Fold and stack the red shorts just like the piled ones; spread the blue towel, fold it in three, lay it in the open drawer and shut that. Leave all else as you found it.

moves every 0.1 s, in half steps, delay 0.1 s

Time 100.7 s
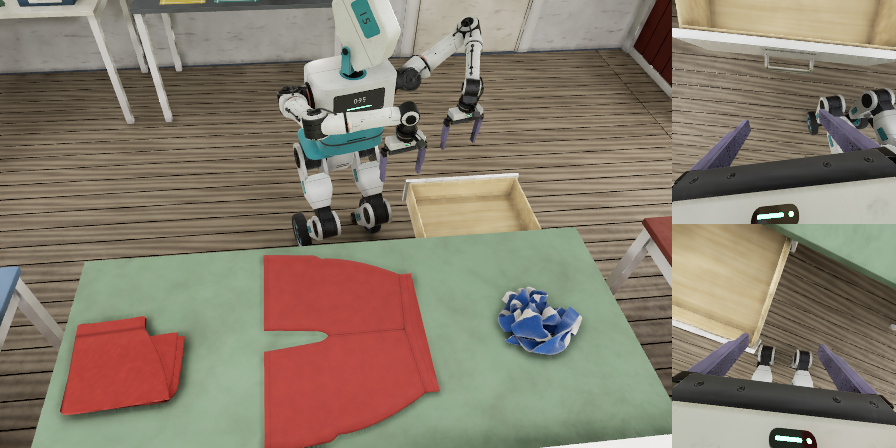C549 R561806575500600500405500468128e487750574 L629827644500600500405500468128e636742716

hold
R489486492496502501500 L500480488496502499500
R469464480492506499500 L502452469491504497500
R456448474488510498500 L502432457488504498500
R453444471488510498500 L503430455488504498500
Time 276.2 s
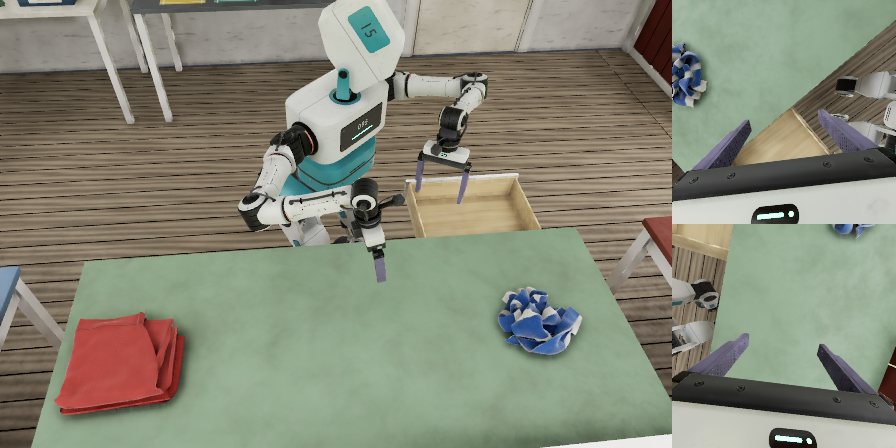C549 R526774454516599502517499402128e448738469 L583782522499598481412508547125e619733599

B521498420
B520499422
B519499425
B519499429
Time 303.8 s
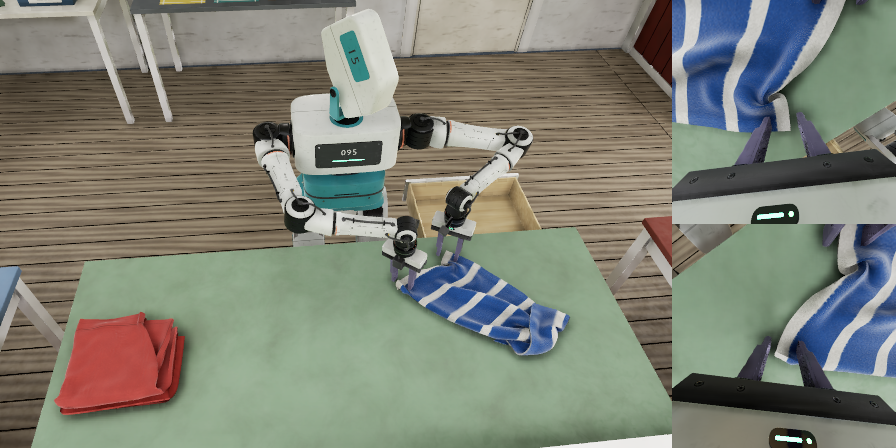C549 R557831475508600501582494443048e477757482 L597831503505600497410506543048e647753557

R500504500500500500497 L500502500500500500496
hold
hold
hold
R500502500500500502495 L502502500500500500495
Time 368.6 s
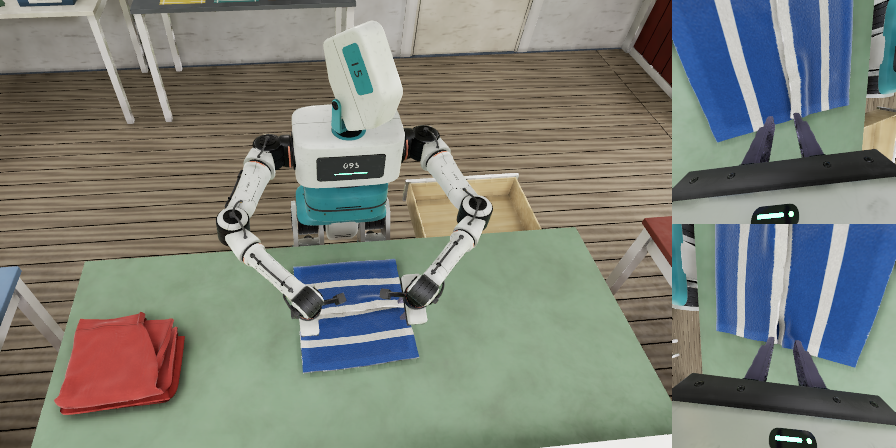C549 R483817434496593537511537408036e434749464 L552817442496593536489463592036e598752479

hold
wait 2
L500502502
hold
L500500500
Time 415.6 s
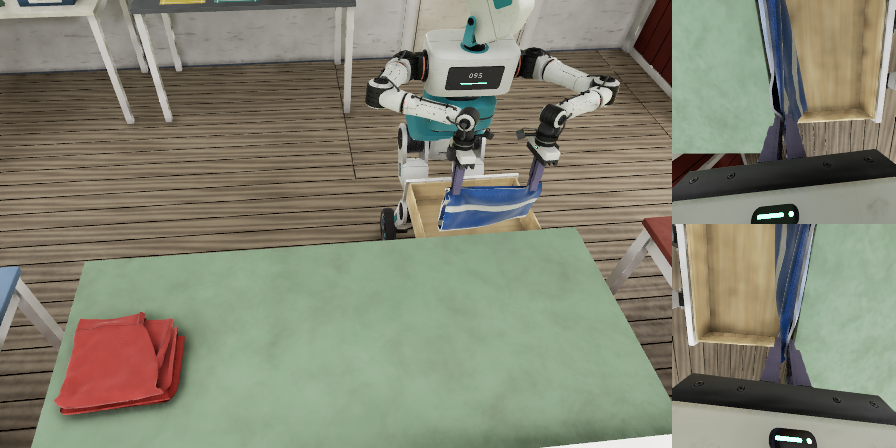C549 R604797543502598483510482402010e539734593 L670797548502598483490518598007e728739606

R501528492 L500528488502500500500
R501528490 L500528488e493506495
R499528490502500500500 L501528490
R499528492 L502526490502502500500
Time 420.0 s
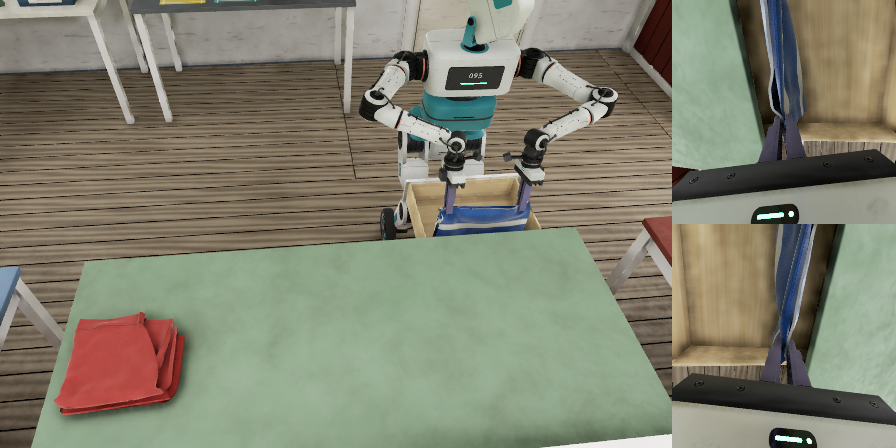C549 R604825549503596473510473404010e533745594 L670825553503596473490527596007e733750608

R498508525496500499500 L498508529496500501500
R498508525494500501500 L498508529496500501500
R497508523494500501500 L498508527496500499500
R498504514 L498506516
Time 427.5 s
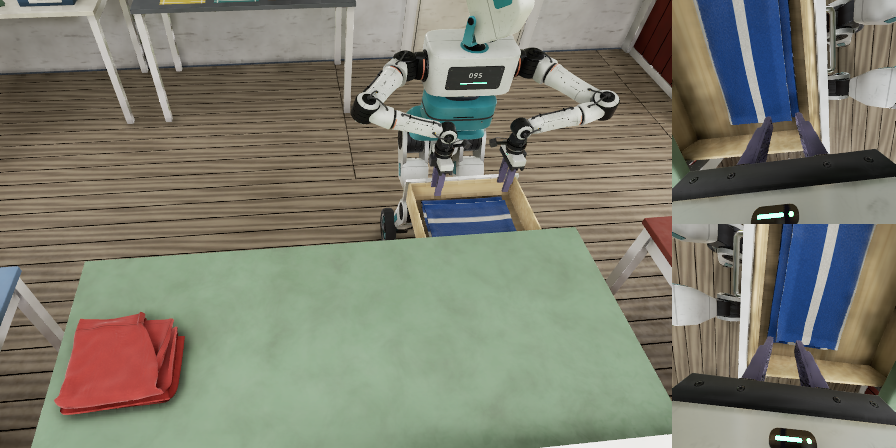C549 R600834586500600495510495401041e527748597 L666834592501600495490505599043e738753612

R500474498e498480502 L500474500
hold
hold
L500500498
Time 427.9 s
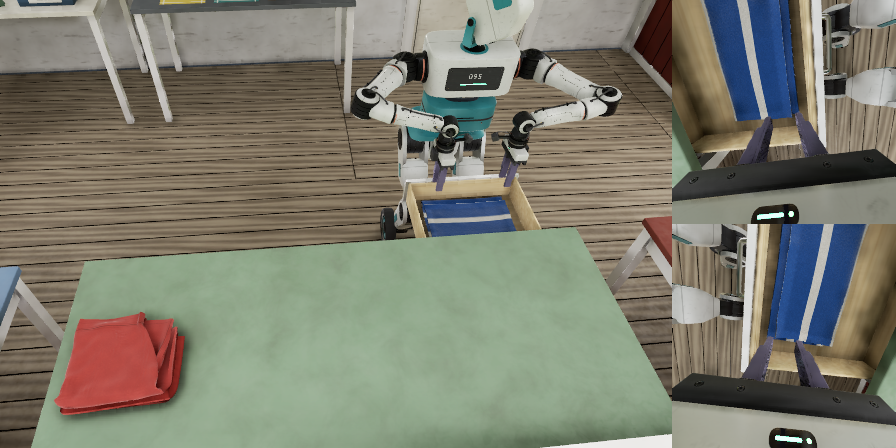C549 R600830586500600495510495401041e527746597 L666830592501600495490505599043e738752612

hold
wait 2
R500502500 L500502500
hold
hold
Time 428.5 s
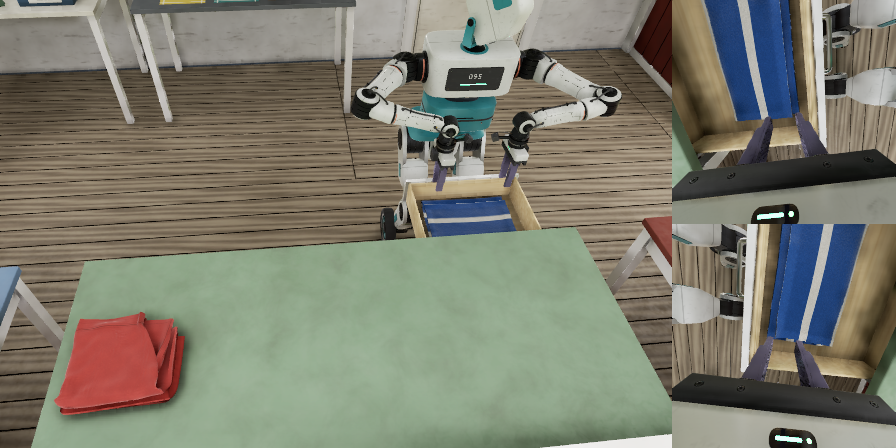C549 R600830586500600495510495401041e527746597 L666830592501600495490505599043e738752612

hold
R498500514502500500493
R498498529504500501485
R497498533504500501500
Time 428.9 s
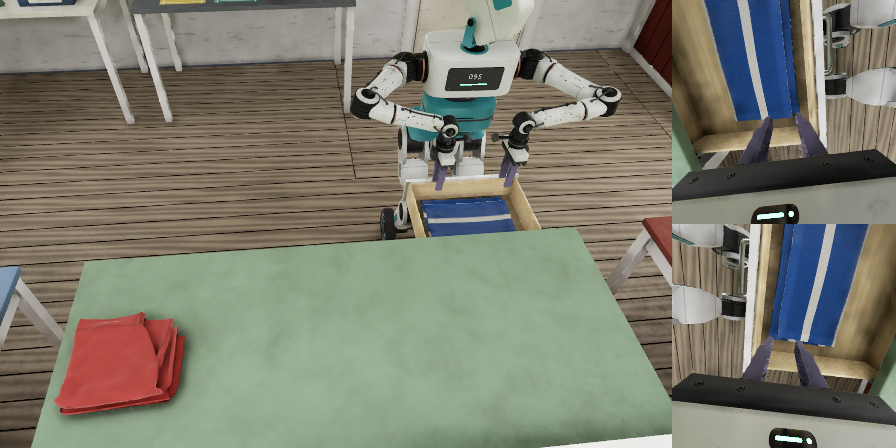C549 R600830589500600497510497401031e527746597 L666830592501600495490505599043e738752612

R497498533504500499486
R497500533504502499500
R497500533506500501492
R497498533506500501500
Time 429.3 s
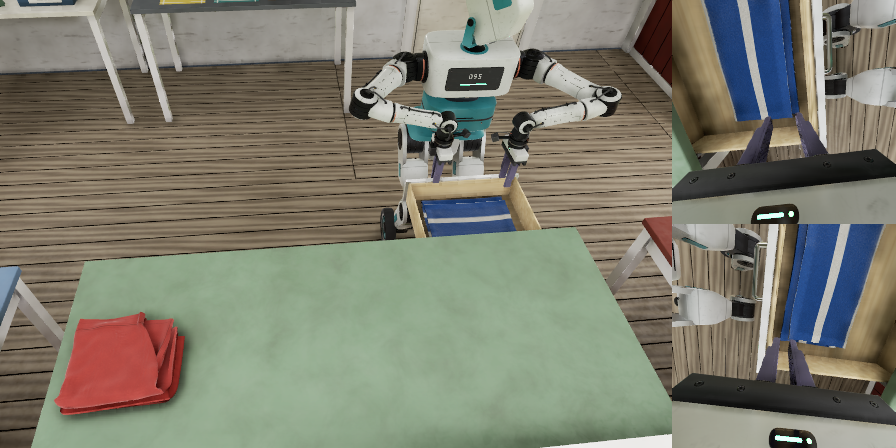C549 R599830596500600500510500400008e526746598 L666830592501600495490505599043e738752612

R497498533
R497502533506500499500
R497506535508500501500
R497506537506500501500
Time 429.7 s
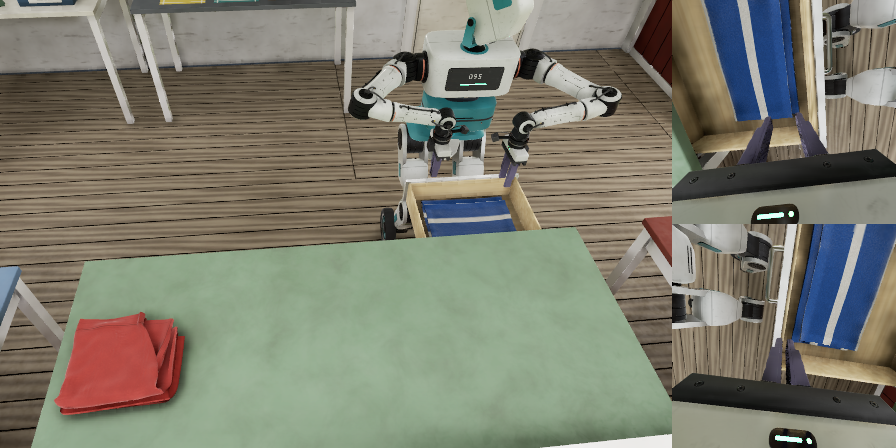C549 R598830603500600504509504401008e525747598 L666830592501600495490505599043e738752612

R497506537506500501493
R495506535506500501500e500502500
R497508535506500501500
R498514527
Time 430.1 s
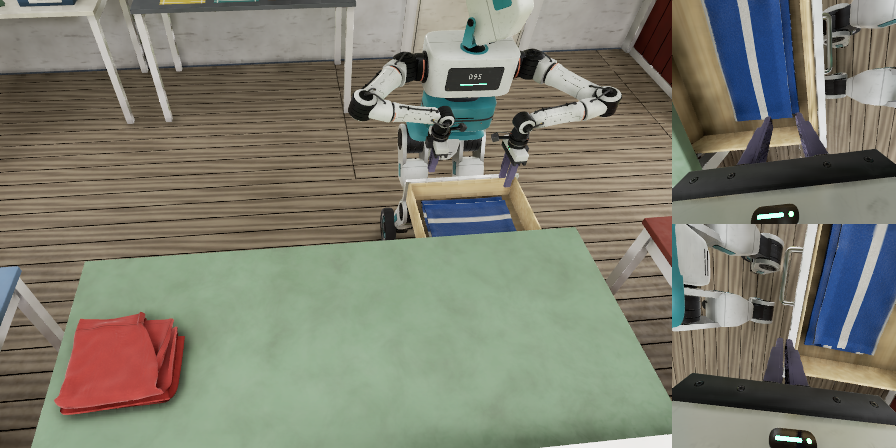C549 R598831611499600508509508401000e526748598 L666830592501600495490505599043e738752612

R499524520
R498530516
R498530514
R499530508
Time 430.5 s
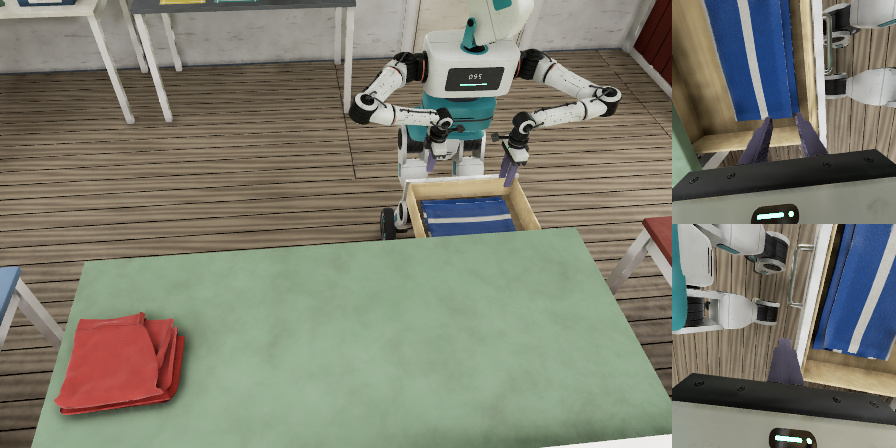C549 R597837615499600509509509401000e526752598 L666830592501600495490505599043e738752612

R500532502
R500532500
R500532500
R500532500
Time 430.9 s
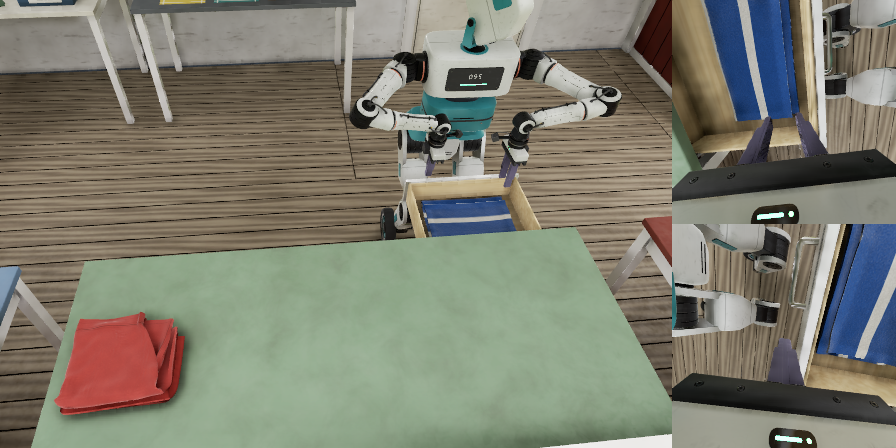C549 R597845616499600509509509401000e527756597 L666830592501600495490505599043e738752612

R500530500e504508497
R500518500e502506500
Re498500500
hold
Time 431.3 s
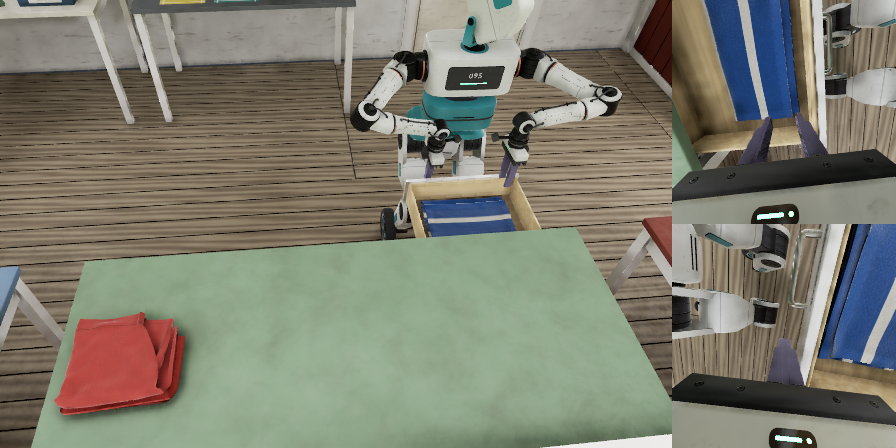C549 R597849616499600509509509401000e528758597 L666830592501600495490505599043e738751612

hold
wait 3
R500498502
hold
hold
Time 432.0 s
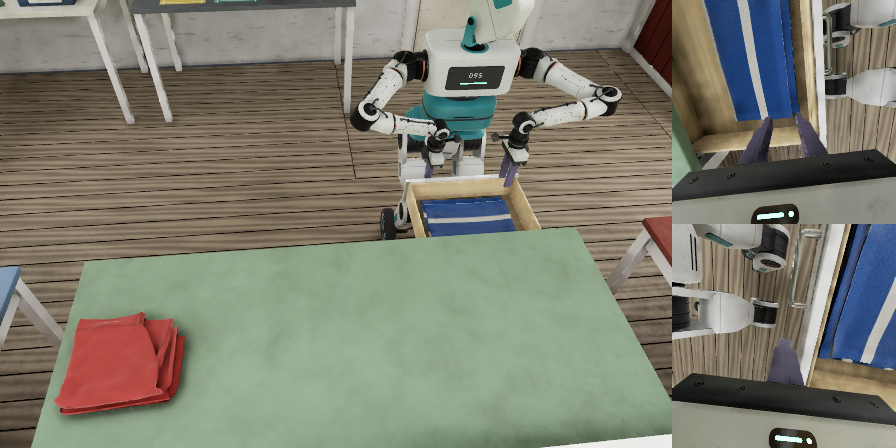C549 R597848616499600509509509401000e528758597 L666830592501600495490505599043e738751612

hold
R501500492498500498500
R502502484
R501502480498500498500
R501502480
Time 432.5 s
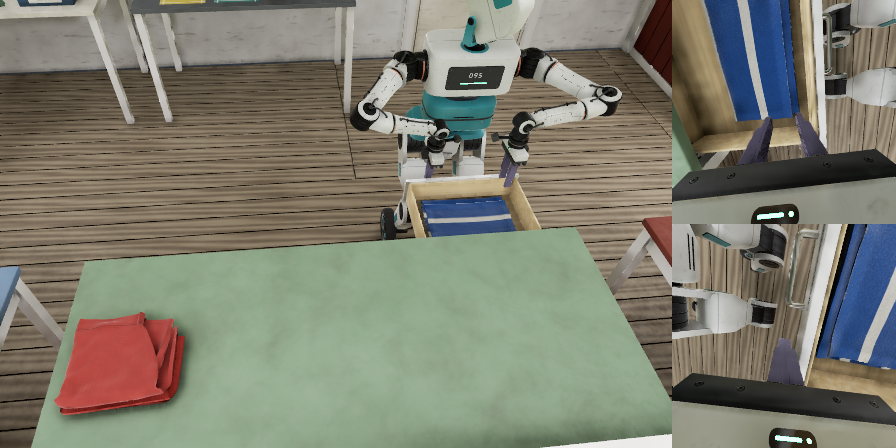C549 R597849614499600508509508401000e527758598 L666830592501600495490505599043e738751612

R501500480496500501500
R503500481496500501500
R503502477494500499500
R504502469492500499500
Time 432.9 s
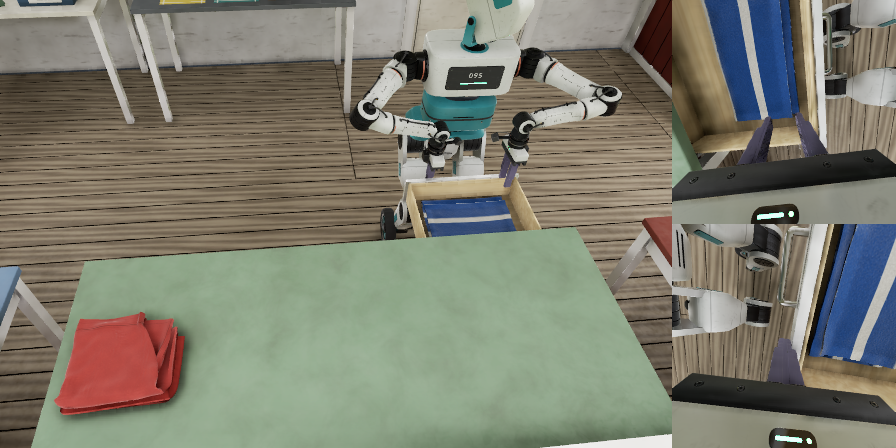C549 R598849610499600506510506401000e527757598 L666830592501600495490505599043e738751612

R504502461492500499500
R504502459492500499500
R504502459491500497500
R504502461490500498500
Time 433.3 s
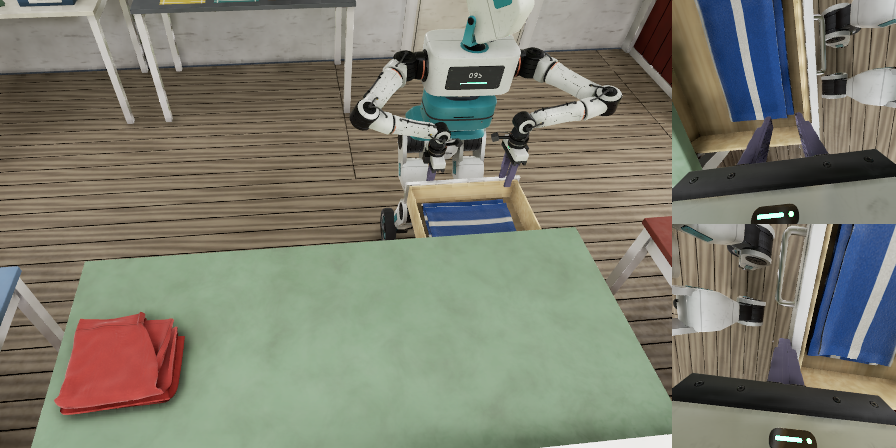C549 R598849606500600502510502400000e527757597 L666830592501600495490505599043e738751612

R504502459490500499500
R504502457490500499500
R505502451488502498500
R506502445486502498500
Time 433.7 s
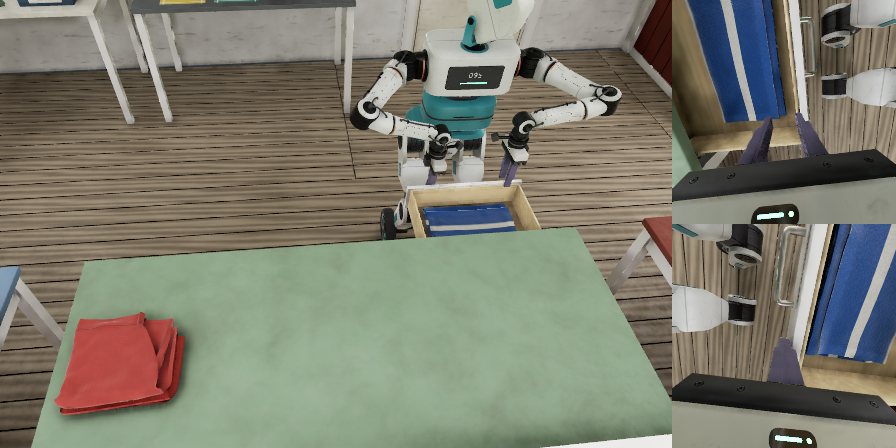C549 R599849599501600496510496401000e528757597 L666830592501600495490505599043e738751612

R505502441484500498500
R507502438484500498500
R505502441484500498500e509492495
R505502441484500498500e509492495
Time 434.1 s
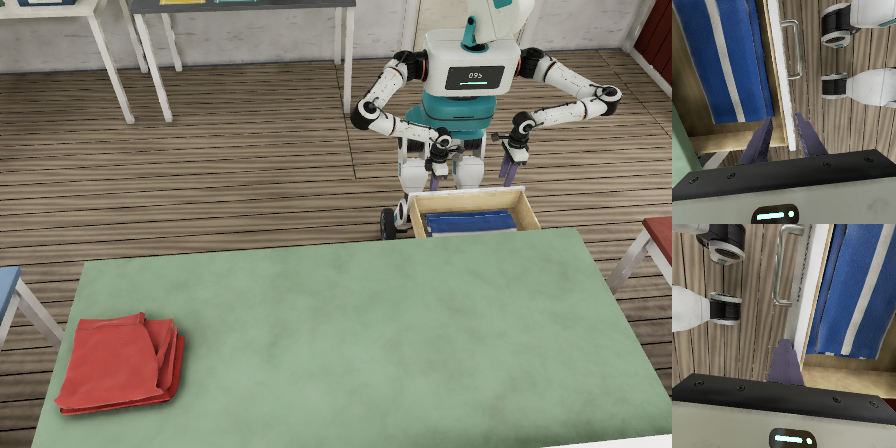C549 R600849589501599487509487401000e529756597 L666830592501600495490505599043e738751612

R506502443484500498500
R505502441484500498500
R505502441484500498500
R505502441484500498500
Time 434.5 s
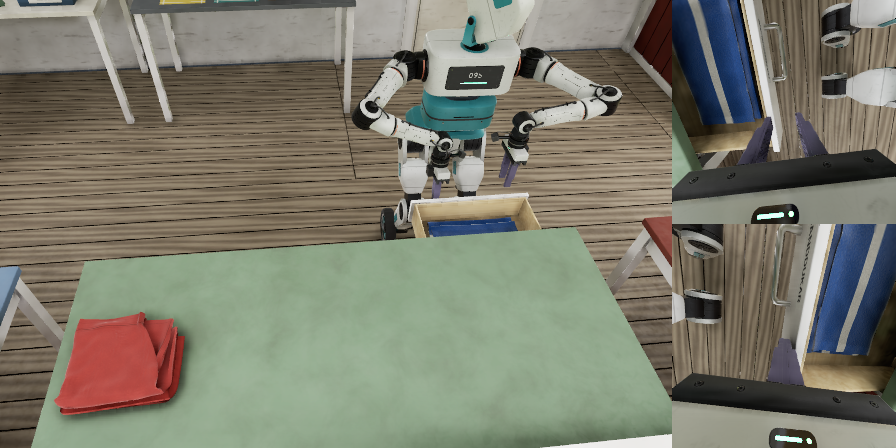C549 R601849579502598478509478403000e530756596 L666830592501600495490505599043e738751612

R506502443484500498500
R505502441484500498500
R505502441484500498500
R505502441484502498500
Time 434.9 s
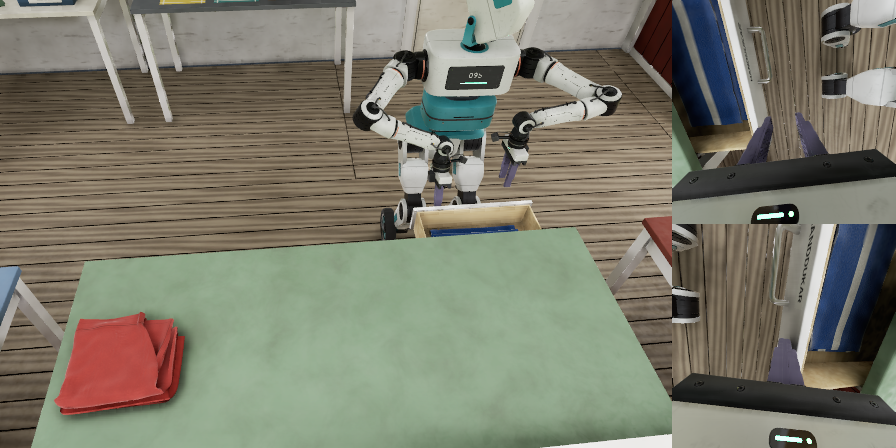C549 R602850569503595469509469405000e531757596 L666830592501600495490505599043e738751612

R506502443486502498500
R506502443486500498500
R506502443484500498500
R506502443484500498500e511502494
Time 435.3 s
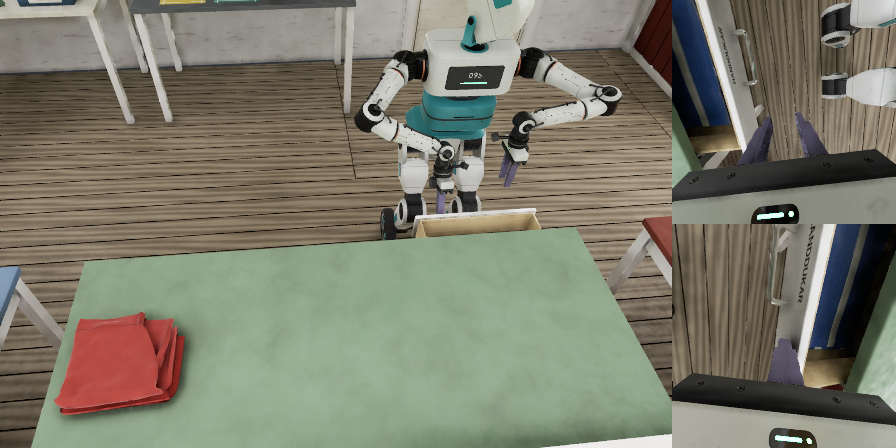C549 R602850559504592461509460409000e532758595 L666830592501600495490505599043e738751612

R506502443486500498500
R506502443486500498500
R506502443486500498500
R506502445486500498500
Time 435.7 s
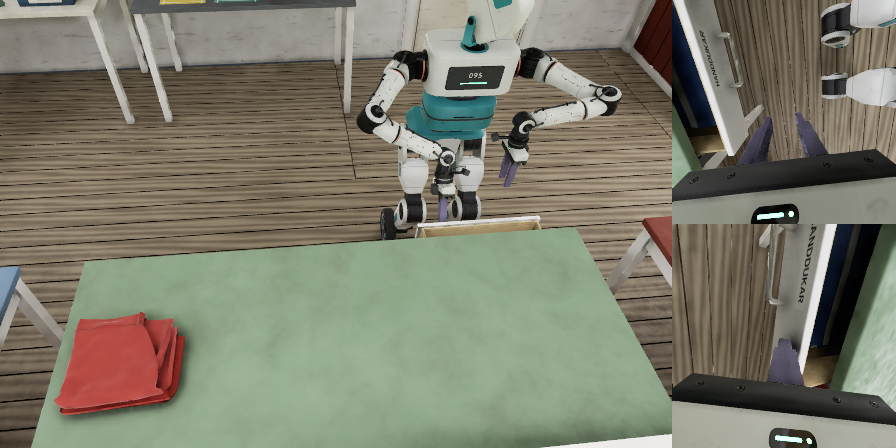C549 R603850550504588453508453412000e534759594 L666830592501600495490505599043e738751612

R505502455488500498500
R503502465492500499500
R504502469492500499500
R504502471
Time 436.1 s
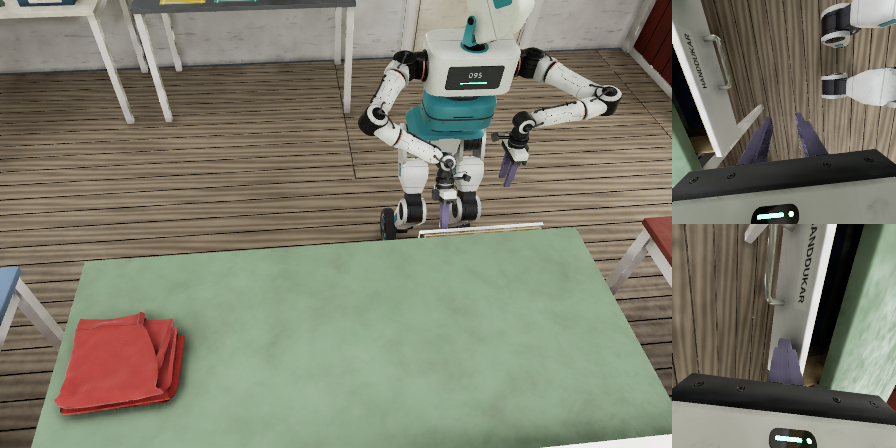C549 R604850542505585447508447416000e535760594 L666830592501600495490505599043e738751612

R504502471494498499500
R504502471494498499500
R503502479494500499500
hold
